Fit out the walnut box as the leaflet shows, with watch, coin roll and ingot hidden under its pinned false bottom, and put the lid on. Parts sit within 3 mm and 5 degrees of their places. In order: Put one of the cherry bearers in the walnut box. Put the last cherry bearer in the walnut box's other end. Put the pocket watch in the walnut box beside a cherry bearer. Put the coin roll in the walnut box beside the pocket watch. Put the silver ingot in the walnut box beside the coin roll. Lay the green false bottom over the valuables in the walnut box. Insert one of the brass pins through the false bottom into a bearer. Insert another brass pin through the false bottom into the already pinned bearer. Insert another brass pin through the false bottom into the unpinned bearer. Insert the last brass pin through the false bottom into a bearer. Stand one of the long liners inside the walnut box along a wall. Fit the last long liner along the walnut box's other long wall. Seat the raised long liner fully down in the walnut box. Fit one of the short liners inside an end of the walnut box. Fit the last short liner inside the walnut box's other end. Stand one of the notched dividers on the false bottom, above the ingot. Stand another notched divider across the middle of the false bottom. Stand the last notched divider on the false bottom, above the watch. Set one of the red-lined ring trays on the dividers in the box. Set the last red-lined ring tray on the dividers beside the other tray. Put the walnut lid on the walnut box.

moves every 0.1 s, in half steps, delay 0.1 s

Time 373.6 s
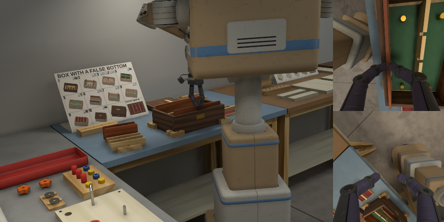C515 R628578673500600500489500401034t500475646i500525647e675485667 L529614670503600491445509583000t500508644i500492646e483514670

L498500497
L498502497503500501500
L500502496504500502500
L500502496504500502500
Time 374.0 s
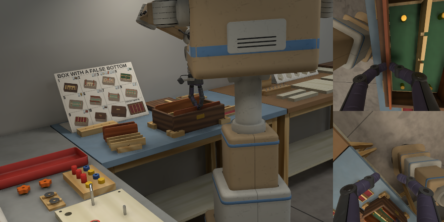C515 R628578673500600500489500401034t500475646i500525647e675485667 L529615669503600492445509583000t500508644i500492646e483514670

hold
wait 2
Lt500486493i500523488
Lt500501500i500501500
Lt500502500i500498500
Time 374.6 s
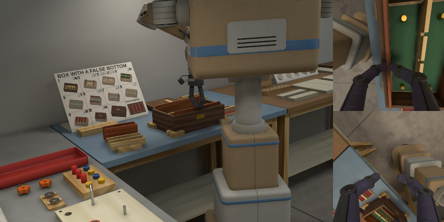C515 R628578673500600500489500401034t500475646i500525647e675485667 L529615669503600493445508583001t500509645i500491646e483514670

Lt500504500i500496500
hold
hold
Li500498500
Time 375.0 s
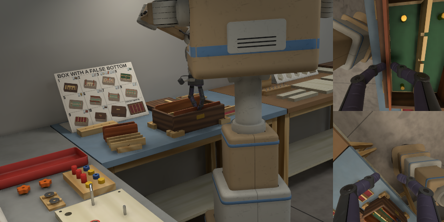C515 R628578673500600500489500401034t500475646i500525647e675485667 L529615669503600493445508583008t500512645i500488646e483515670

Lt500502501i500498500
L499492498i500498500
L499482498t500502501
L495468496501494502500
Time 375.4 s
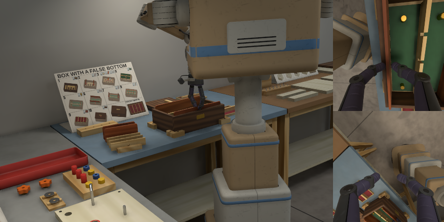C515 R628578673500600500489500401034t500475646i500525647e675485667 L529614669503600493445508583012t500514646i500486646e483514670

L485452495501486502500
L466456489499470503500t500501500e465466490
Re500500500 L443478484499446503500e445482481
L429498481500432504500
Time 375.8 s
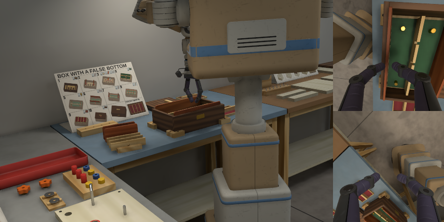C515 R628578673500600500489500401034t500475646i500525647e675485667 L524606668503600494431506572013t500515646i500486646e479508668

L426504480500430504500
L424506479499428505500
L424506476499428505500
L425506478500428504500
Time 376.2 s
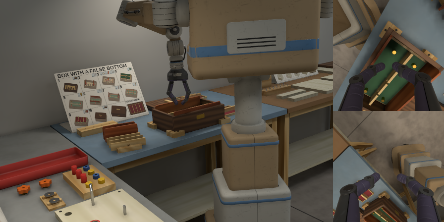C515 R628578673500600500489500401034t500475646i500525647e675485667 L508608664502600495403504526013t500516646i500486646e463509661

L425506478500426504500
L426506480500428504500e444502447
L429504481500430504500e448498445
L429504481500430504500e453502442
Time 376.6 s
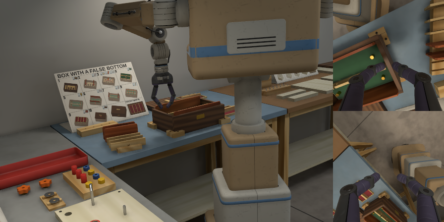C515 R628578673500600500489500401034t500475646i500525647e675485667 L489610660502600496407500464013t500516646i500486646e446511646

L426506480500430504500e455502438
L426506480502428503500
L429504481502430503500
L428506479500430504500
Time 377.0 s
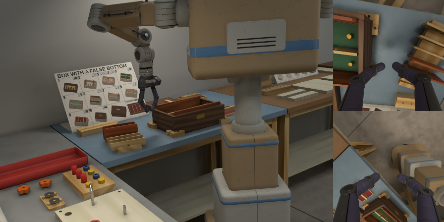C515 R628578673500600500489500401034t500475646i500525647e675485667 L473611656502600498439499421013t500516646i500486646e436512630

L428506479502430503500
L428504479502428503500
L426504480502426503500
L429504481501428502500
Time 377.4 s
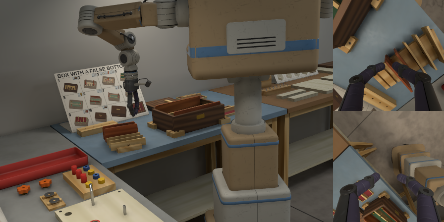C515 R628578673500600500489500401034t500475646i500525647e675485667 L456613652501600499490499401013t500516646i500486646e431513616

L432504481501432502500
L443504484502442503500
L461502488502460503500
L477498492501478502500
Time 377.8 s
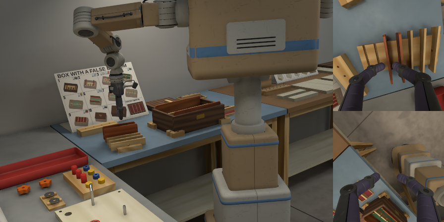C515 R628578673500600500489500401034t500475646i500525647e675485667 L443615649500600500532500405013t500516646i500486646e430513607

L493498495500490500500
L501498497
hold
hold
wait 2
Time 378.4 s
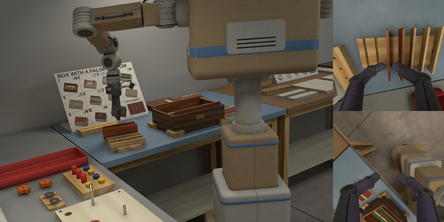C515 R628578673501600500489500401034t500475646i500525647e675485667 L442615648500600500536500407013t500516646i500486646e430513606

L504496500
hold
hold
hold
L502506496
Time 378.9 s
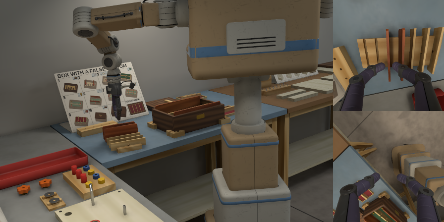C515 R628578673501600500489500401034t500475646i500525647e675485667 L442615649500600500536500407013t500516646i500486646e430513606

L502518496
L502526499
L502528499
L502524499
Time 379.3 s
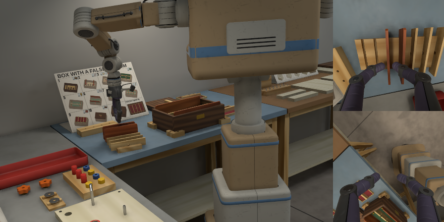C515 R628578673501600500489500401034t500475646i500525647e675485667 L442620649500600500536500407013t500516646i500486646e430515610

L502516496
L502506499
L502500499
hold
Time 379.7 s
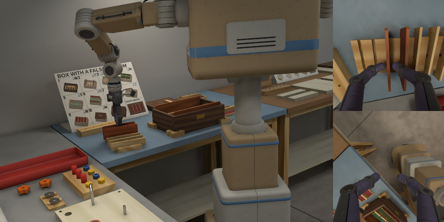C515 R628578673501600500489500401034t500475646i500525647e675485667 L442623648500600500536500407013t500516646i500486646e430515611

hold
Lt500496500i500504500
hold
Lt500496500i500504500
Lt500496500i500504500
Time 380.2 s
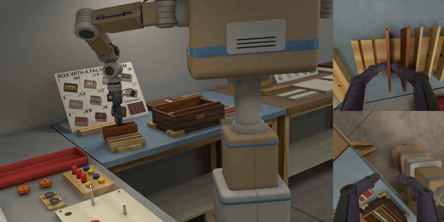C515 R628578673501600500489500401034t500475646i500525647e675485667 L442623649500600500536500407006t500512646i500489646e430515611

Lt500496500i500504500
Lt500499500i500501500
Lt500490495i500516492
Lt500479488i500531481
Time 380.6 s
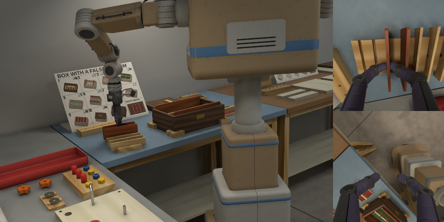C515 R628578673501600500489500401034t500475646i500525647e675485667 L442623649500600500536500407002t500509646i500491646e430515611

Lt500472482i500539471
Li500538472
L502492496i500538472
L502482496
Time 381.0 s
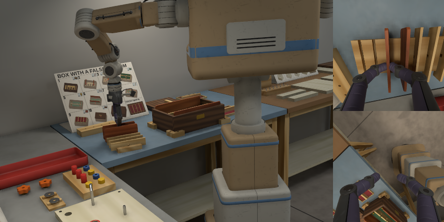C515 R628578673501600500489500401034t500475646i500525647e675485667 L442623648500600500536500407000t500508645i500492645e430515611

L503470498t500474484
L502456499
L514442504500506500500
L534432511500518500500
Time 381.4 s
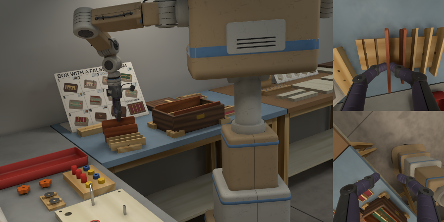C515 R628578673501600500489500401034t500475646i500525647e675485667 L443616649500600500536500407000t500508645i500492645e430514607

L555436519498532501500
L577456530498544501500
L589472535498550501500
L594474536500554500500e521486589
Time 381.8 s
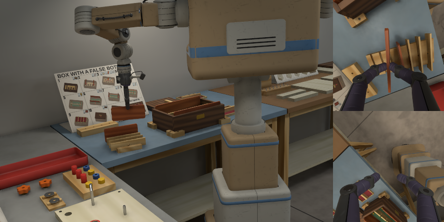C515 R628578673501600500489500401034t500475646i500525647e675485667 L458604655499600500505500400000t500508645i500492645e431512616

L593474534500554500500e527484593
L592474533499552498500e538482591
L591476534499552498500
L593474534500552500500e555476593
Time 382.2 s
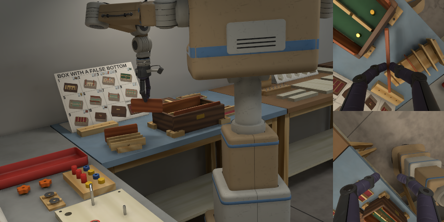C515 R628578673501600500489500401034t500475646i500525647e675485667 L478599663500600500465500406000t500508645i500492645e439508636

L591476534500550500500e564470588
L586476534499548498500e570472578
L567488524499538498500
L539506512500524500500
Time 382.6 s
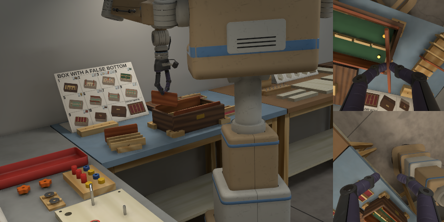C515 R628578674500600500489500401034t500475646i500525647e675484667 L496596670499600500435499424000t500508645i500492645e453503652

L515512503
L503506498502502499500
hold
hold
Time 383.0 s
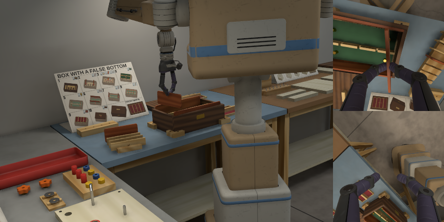C515 R628578673500600500489500401034t500475646i500525647e675484667 L498598671499600500432500427000t500508645i500492645e454504654

hold
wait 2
L499496498
hold
L499498498
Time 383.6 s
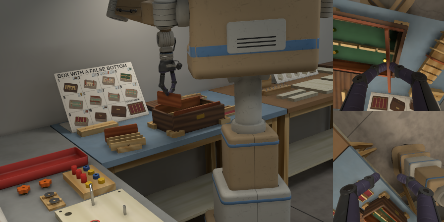C515 R628578673500600500489500401034t500475646i500525647e675484667 L498598671499600500432500427000t500508645i500492645e454504654

hold
hold
L502502499499500498500
L503508498500500496500
L502512499
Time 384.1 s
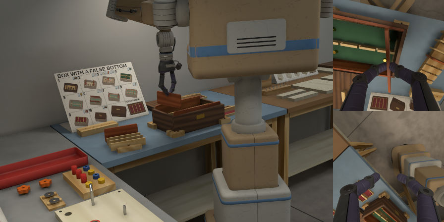C515 R628578673500600500489500401034t500475646i500525647e675484667 L498599671500600500432500427000t500508645i500492645e454505654

L501514497502502499500
L493512492500512500500
L485506486500524500500
L481504483500530500500
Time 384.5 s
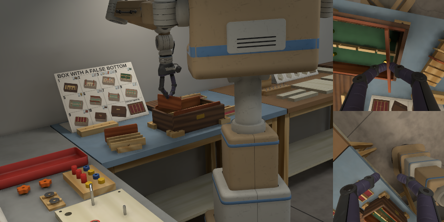C515 R628578673500600500489500401034t500475646i500525647e675484667 L497601671501600500429501430000t500508645i500492645e453507653

L482506485500528500500
L490508490500516500500
L496510493
L495510496
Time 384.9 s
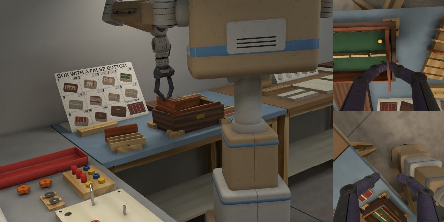C515 R628578673500600500489500401034t500475646i500525647e675484667 L494604668502600500417501444000t500508645i500492645e450508650

L494508494
L496508493
L497512495
L501520497
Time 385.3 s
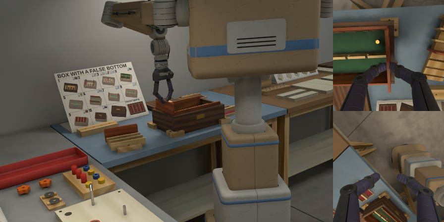C515 R628578673500600500489500401034t500475646i500525647e675484667 L493606667502600500417501444000t500508645i500492645e449510650

L501526497502500499500
L501526497
L501524497502500499500
L501518497503500498500
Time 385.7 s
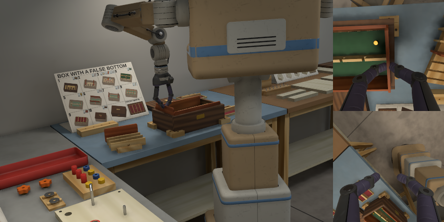C515 R628578673500600500489500401034t500475646i500525647e675484667 L493612667502600500417502444000t500508645i500492645e449513650

L501512497
L499504498
hold
hold
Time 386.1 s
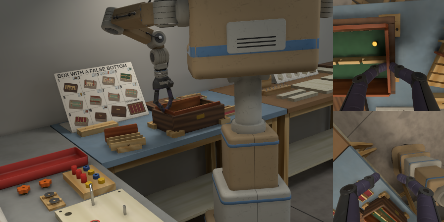C515 R628578673500600500489500401034t500475646i500525647e675484667 L492615667503600501417503444000t500508645i500492645e449516649

Lt500480489i500531481
Lt500493497i500512495
Lt500501500i500499500
Lt500503500i500497500
Lt500503500i500497500
hold
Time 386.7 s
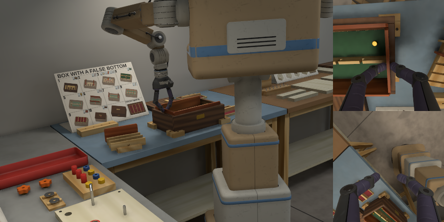C515 R628578673500600500489500401034t500475646i500525647e675484667 L492615667503600501417503444005t500511645i500489646e449516649

hold
Lt500501500
hold
L501488497e499486503
L501476497t500502500i500498500
L498462497499498498500
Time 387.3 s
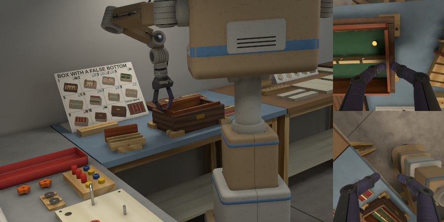C515 R628578673500600500489500401034t500475646i500525647e675484667 L492614667503600502417503444008t500512645i500488646e449515649

L490454490499490498500t500502501
L463468475498468501500i500499501
L435490459498446501500t500501501i500499501
L422506452498434501500
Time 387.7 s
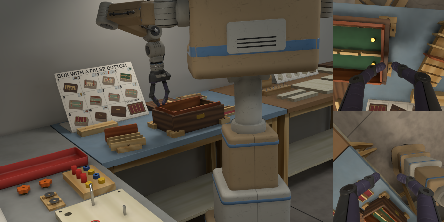C515 R628578673500600500489500401034t500475646i500525647e675484667 L484607663503600501432503426012t500515646i500486647e441510639

L421512451497434502500
L421514451497434502500
L425514453498436501500
L424514451499434503500
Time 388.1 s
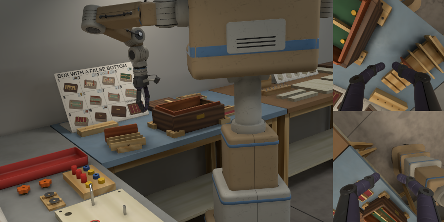C515 R628578673500600500489500401034t500475646i500525647e675485667 L467611652502600501477501403013t500515646i500485647e432513620

L425512453498436504500
L425512453498436504500
L432510458499442503500
L450506469501456502500
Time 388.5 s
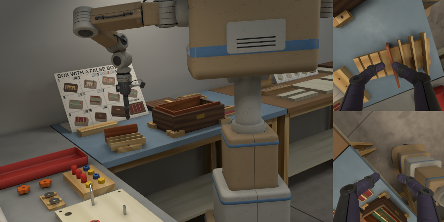C515 R628578673500600500489500401034t500475646i500525647e675485667 L450614643501600500524500403013t500515646i500485647e429513603

L469504478501472502500
L487500489499488503500
hold
hold
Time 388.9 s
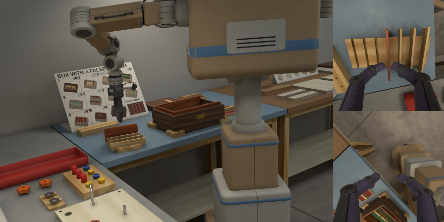C515 R628578673500600500489500401034t500475646i500525647e675485667 L445615640500600500537500407013t500515646i500485647e429513599

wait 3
L503498498
hold
L503496498
hold
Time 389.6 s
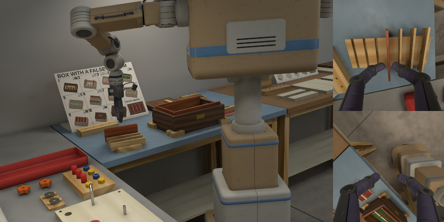C515 R628578673501600500489500401034t500475646i500525647e675485667 L446615640499600500536500407013t500515646i500485647e429513600

hold
hold
L502508499
L502518499
L503526498
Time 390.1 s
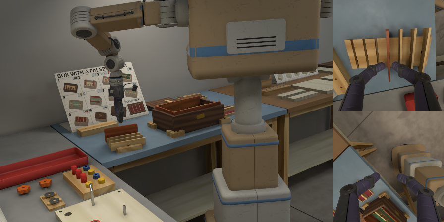C515 R628578673501600500489500401034t500475646i500525647e675485667 L446617640500600500536500407013t500515646i500485647e429514601

L503528498
L501524497
L501516497502500499500
L502508496
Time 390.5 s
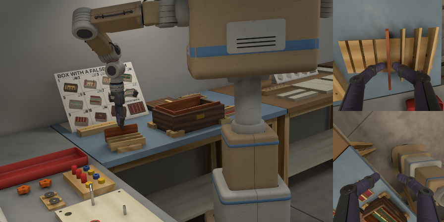C515 R628578673501600500489500401034t500475646i500525647e675485667 L446623640500600500536500407013t500515646i500485647e430515604

hold
hold
hold
Lt500495500i500505500
hold
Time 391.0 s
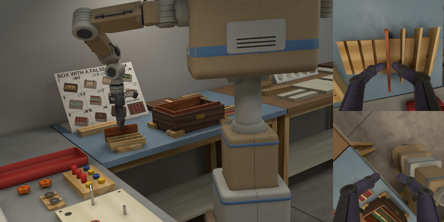C515 R628578673501600500489500401034t500475646i500525647e675485667 L446623640500600500536500407011t500514646i500486647e430515604

Lt500495500i500506500
Lt500495500i500506500
Lt500499499i500502499
Lt500489494i500518491
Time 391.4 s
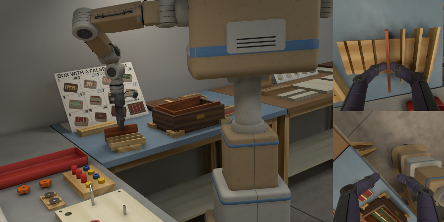C515 R628578673501600500489500401034t500475646i500525647e675485667 L446623640500600500536500407003t500510647i500490648e430515604

Lt500478487i500532479
Lt500471482i500540470
L502492499i500539471
L502480499t500473483
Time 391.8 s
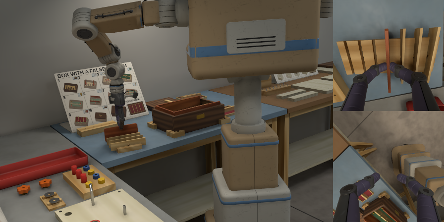C515 R628578673501600500489500401034t500475646i500525647e675485667 L446623640500600500536500407000t500508645i500492646e430515604

L501464497
L502446496
L510426501500502500500
L520406511500508500500
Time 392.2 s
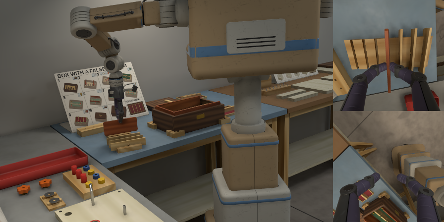C515 R628578673501600500489500401034t500475646i500525647e675485667 L447612640500600501536501407000t500507645i500492646e429513598

L539412524498518501500
L566434538498530501500
L584460551498540501500
L593478558498546501500
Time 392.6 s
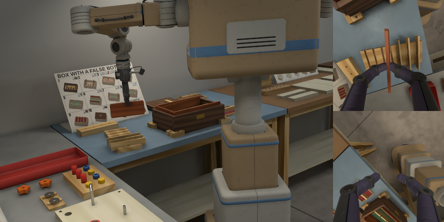C515 R628578673501600500489500401034t500475646i500525647e675485667 L457598647500600501519501402000t500507645i500492646e429511602

L594488557497544499500e527484625
Re497500499 L599490556499546498500e544470629
L595488558500544500500e556462622
L594488557500544500500
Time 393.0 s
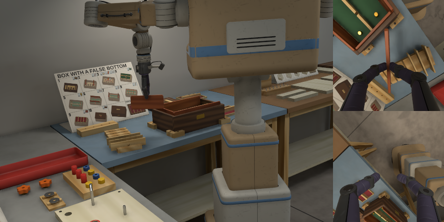C515 R628578673501600500489500401034t500475646i500525647e675484667 L479596661499600500481500402000t500507645i500492646e439506636

L596488556501546497500e577476599
L593490555501546497500e582474587
L593490558502544499500e587476579
L595490558502544499500e591488570
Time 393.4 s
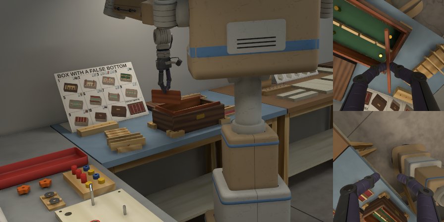C515 R628578673501600500489500401034t500475646i500525647e675484667 L500594674500600500449500414000t500507645i500492646e457500656

L594490557500546500500
L594490557500546500500
L594488557501544497500
L594490557501546497500
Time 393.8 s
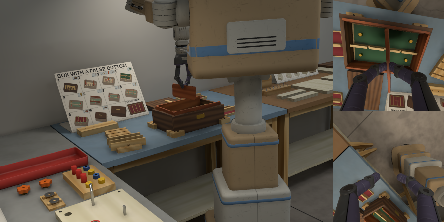C515 R628578673501600500489500401034t500475646i500525647e675484667 L521593687500600499423499436000t500507645i500492646e478499667

L591494554502544499500
L587502552502542499500e608502519
L564512539502532499500
L531524519
